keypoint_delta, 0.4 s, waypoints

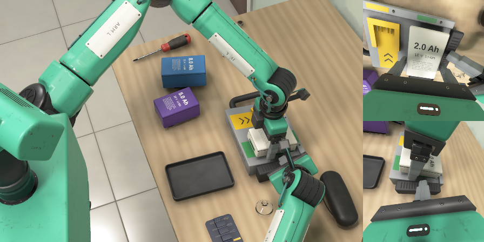R 175 1229 822, -8 61 79, 88 -33 35, 0. L 128 1215 881, -12 99 -4, 28 0 -96, 89. Camera 1291, -6 78 62, 100 8 0

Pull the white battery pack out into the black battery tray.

R503523504500508492500509493 L504501501489500529506500471
